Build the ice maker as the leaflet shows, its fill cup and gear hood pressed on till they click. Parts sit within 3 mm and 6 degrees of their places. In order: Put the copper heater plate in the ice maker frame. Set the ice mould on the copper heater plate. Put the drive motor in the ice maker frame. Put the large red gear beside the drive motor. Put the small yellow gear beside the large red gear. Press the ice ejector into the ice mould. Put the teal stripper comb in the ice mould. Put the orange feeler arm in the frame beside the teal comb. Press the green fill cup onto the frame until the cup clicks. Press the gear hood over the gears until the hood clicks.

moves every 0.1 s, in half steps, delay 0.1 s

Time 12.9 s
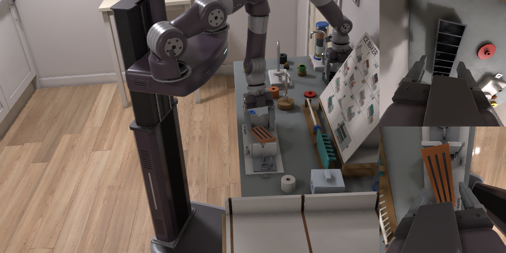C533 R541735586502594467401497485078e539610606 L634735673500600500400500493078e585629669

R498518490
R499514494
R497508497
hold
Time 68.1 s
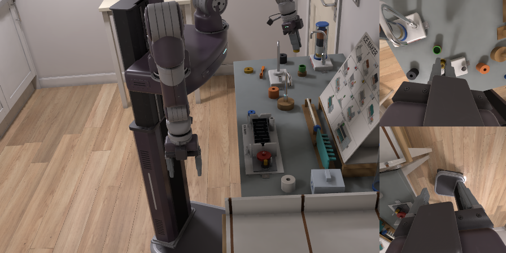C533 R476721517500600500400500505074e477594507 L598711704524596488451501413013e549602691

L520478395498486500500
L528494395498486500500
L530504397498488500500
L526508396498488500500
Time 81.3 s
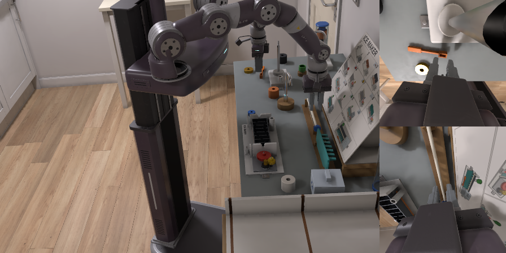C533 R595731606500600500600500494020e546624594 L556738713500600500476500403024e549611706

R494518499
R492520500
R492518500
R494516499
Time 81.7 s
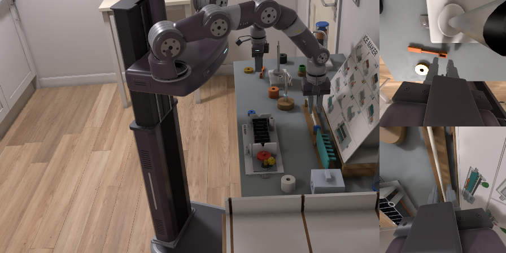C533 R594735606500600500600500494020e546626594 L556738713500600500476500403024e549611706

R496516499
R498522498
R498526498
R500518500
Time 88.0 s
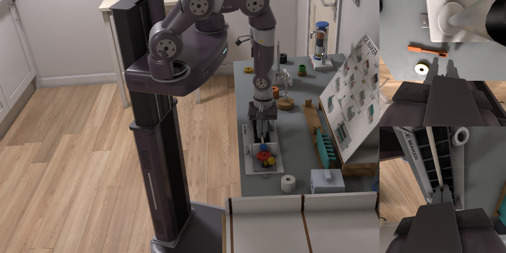C533 R541737579495600501600505495006e537610578 L556738713500600500476500403024e549611706

hold
hold
hold
hold
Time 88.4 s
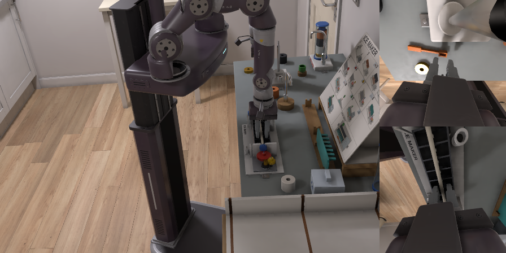C533 R541737579495600501600505495020e537610579 L556738713500600500476500403024e549611706

hold
hold
R500492498
R501478496
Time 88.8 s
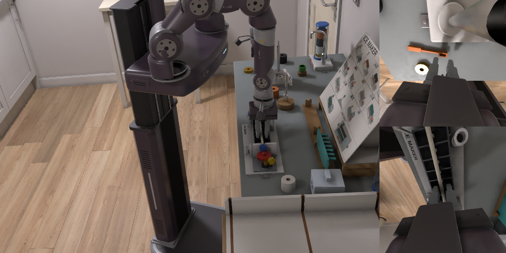C533 R541737579495600501600505495020e537610578 L556738713500600500476500403024e549611706

R508464492502500500500
R523458485504500499500
R549462473
R571472460500500498500
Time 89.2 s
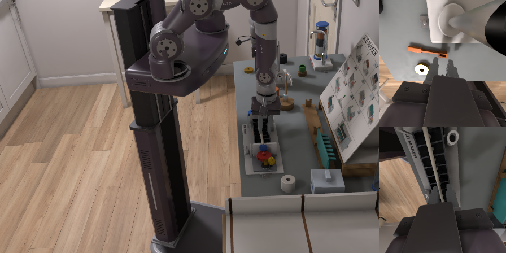C533 R545730578495600502600505495020e537603576 L556738713500600500476500403024e549611706

R583482451497500497500
R589484448495500497500
R591484449497500497500
R590484451
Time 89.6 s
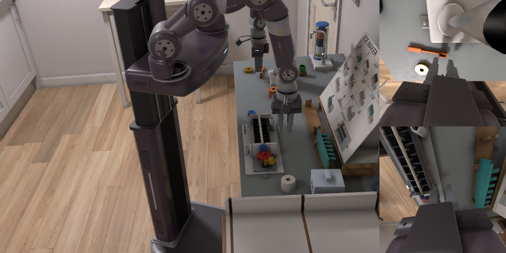C533 R563726568497600501600503495020e540602569 L556738713500600500476500403024e549611706

R588488452499500496500
R584492453
R569502462499500496500
R553510472
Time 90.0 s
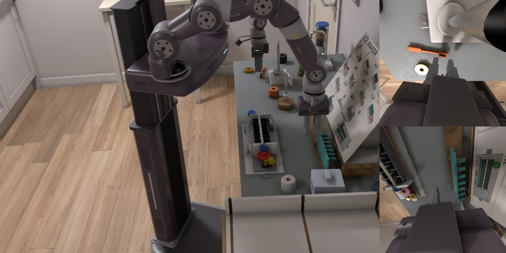C533 R582724557498600501600502495020e543608563 L556738713500600500476500403024e549611706

R528516486499500496500
R507518494
hold
R496502501
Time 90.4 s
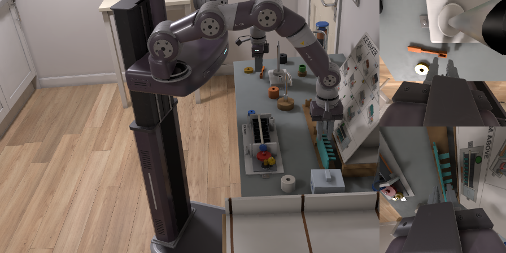C533 R590727553500600500600500495020e545615561 L556738713500600500476500403024e549611706

R498500500
hold
hold
hold
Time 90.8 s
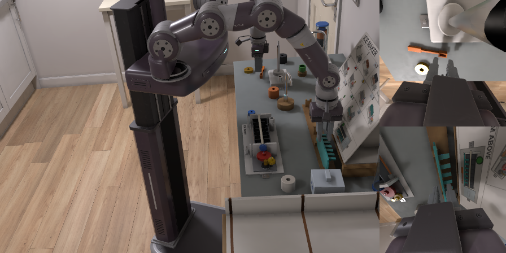C533 R590727554500600500600500495020e545616561 L556738713500600500476500403024e549611706

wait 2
R496506501500502500506
R494516501
R494524501
R498526500
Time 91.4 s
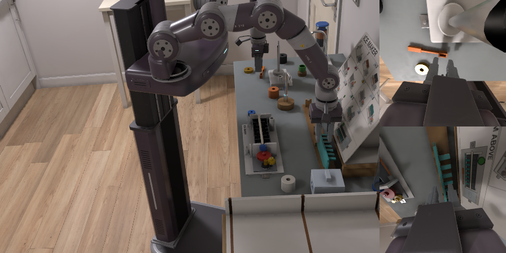C533 R589729554500600500600500494026e546617561 L556738713500600500476500403024e549611706

R498520498
R498512498
R498504498
hold
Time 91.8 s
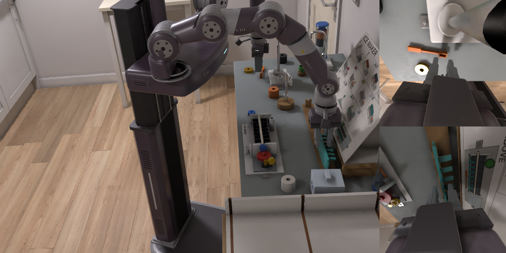C533 R589734554500600500600500494026e546621561 L556738713500600500476500403024e549611706

hold
R498500498500500500474
hold
R498498500
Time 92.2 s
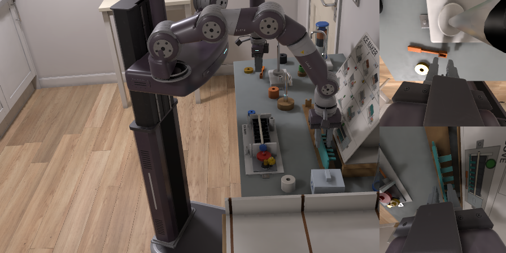C533 R589734554500600500600500494009e546621561 L556738713500600500476500403024e549611706

hold
R498498498
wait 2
R498486498
R496470501
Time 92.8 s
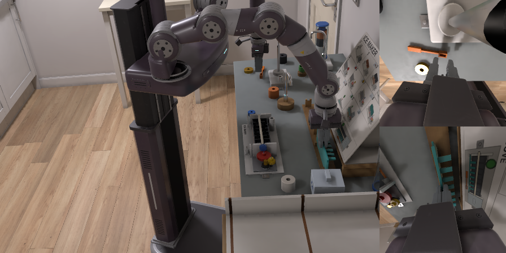C533 R589734554500600500600500494005e546621561 L556738713500600500476500403024e549611706

R489450505
R475436510
R450438525
R425450541
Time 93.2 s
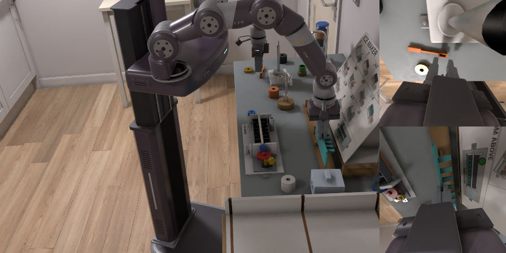C533 R587725555500600500600500494005e544612562 L556738713500600500476500403024e549611706

R410464549
R403476550
R403486552
R401488553498500500500
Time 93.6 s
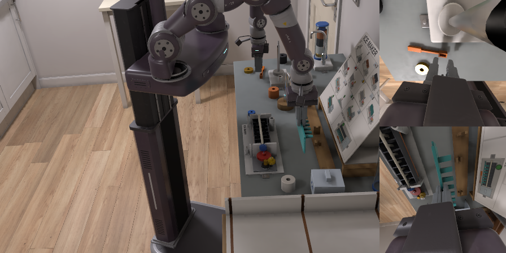C533 R570717565501600500600499494005e537597568 L556738713500600500476500403024e549611706

R403490550
R403490550498500502500
R403492550e475478544
R408496549
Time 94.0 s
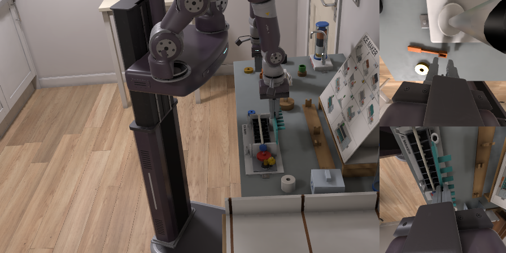C533 R550714577501600498600499494005e531589577 L556738713500600500476500403024e549611706

R423506542502498500500
R438518532504498499500
R461522517
R483520506
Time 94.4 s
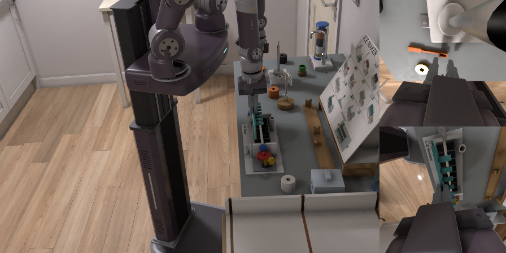C533 R534715586501600499600499495005e522588584 L556738713500600500476500403024e549611706

R494512499
hold
hold
hold
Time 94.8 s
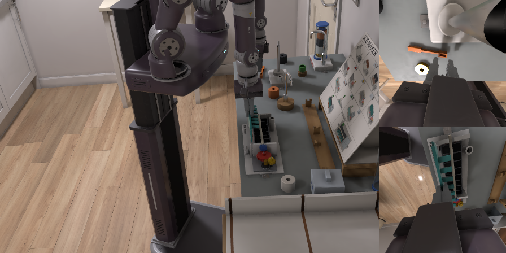C533 R532718587501600500600499495005e521591585 L556738713500600500476500403024e549611706

hold
hold
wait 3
R500500500
hold
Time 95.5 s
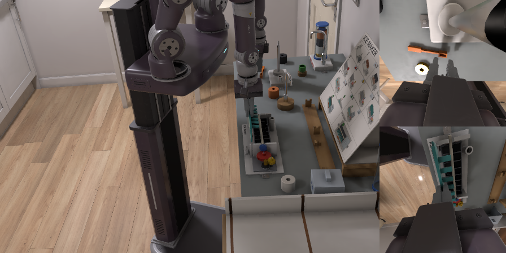C533 R532718587501600500600499495005e521591585 L556738713500600500476500403024e549611706

hold
hold
R500500498506500501500
R500504498510500500500
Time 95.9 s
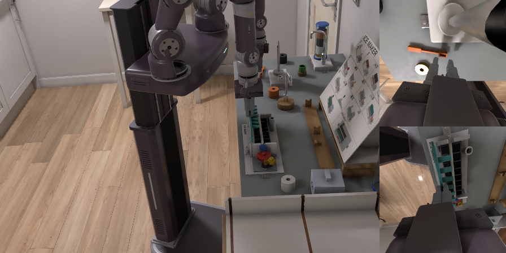C533 R532718587501600500600499495005e522591585 L556738713500600500476500403024e549611706

R500512498508502500500
R500514498
R497510497
R497504497500498498500
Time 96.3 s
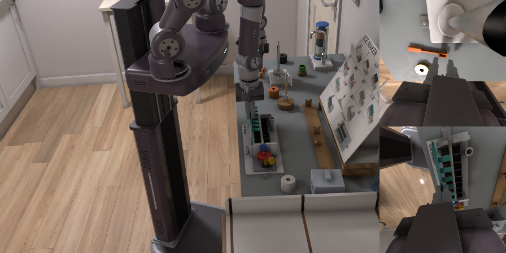C533 R532721587500600505600500494005e530593583 L556738713500600500476500403024e549611706

R500504498494500499500
R499508504492500500500
R497512505494500499500
R498516502
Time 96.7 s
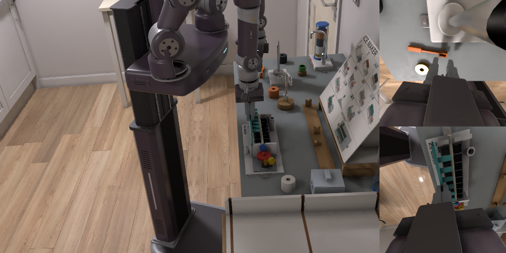C533 R532723587500600501600500494005e527595585 L556738713500600500476500403024e549611706

R498524500
R500532500
R500534500
R500530500
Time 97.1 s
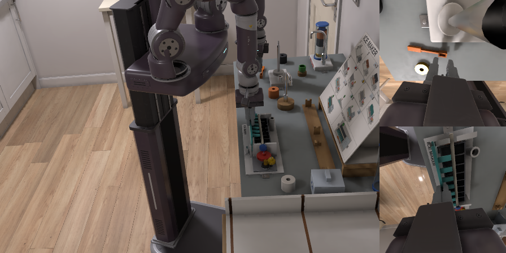C533 R532729587500600500600500495005e524601586 L556738713500600500476500403024e549611706

R500522500
R500516500
R500510500
R500506500
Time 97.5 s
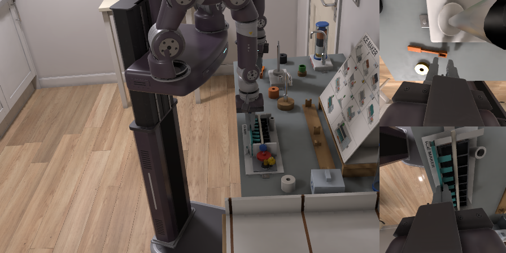C533 R532734587500600500600500495005e524606586 L556738713500600500476500403024e549611706

R500504500
Re530500506
Re532500505
Re534500505
Re534500505
Re534500505
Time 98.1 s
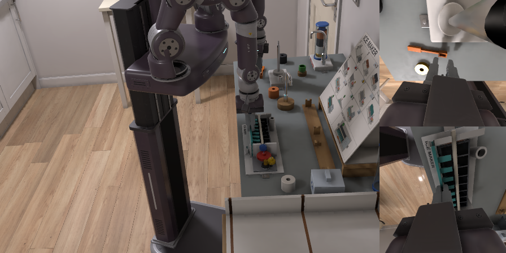C533 R532734587500600500600500495005e524607585 L556738713500600500476500403024e549611706

hold
hold
R500504500502500500517
hold
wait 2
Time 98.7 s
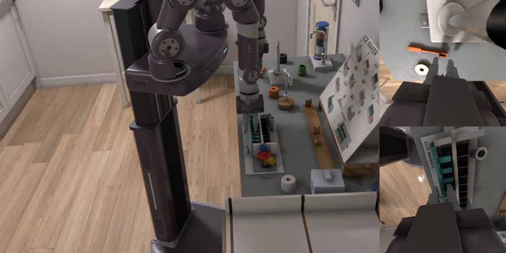C533 R533735588500600500600500495022e525607586 L556738713500600500476500403024e549611706

hold
hold
R498498498
R498496500 L498500498500500500518
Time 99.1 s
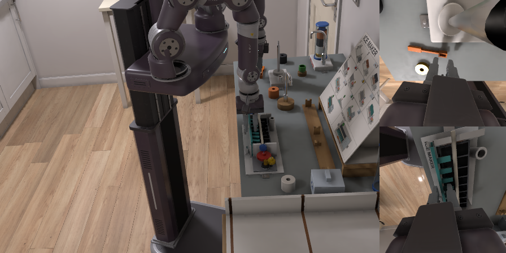C533 R532734587500600501600500495022e526607586 L556738713500600500476500403024e549611706

R500486500 L500504500
R499476496500502498500 L498508500
R499468488500510498500 L498510498
R499468476500520500500 L496510499
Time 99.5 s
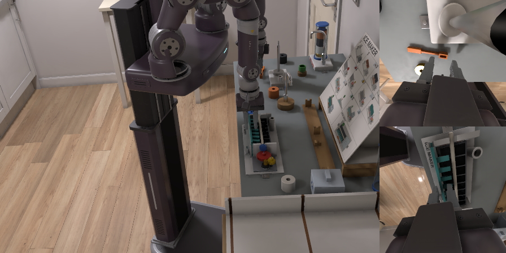C533 R533731587501600501600499493022e525604585 L556739713500600500476500403042e549612706

R507474456500528502500 L498514498
R512482436500534502500 L498520498500498500500
R514490425500536500500 L500518498
R515492419498538500500 L500512498
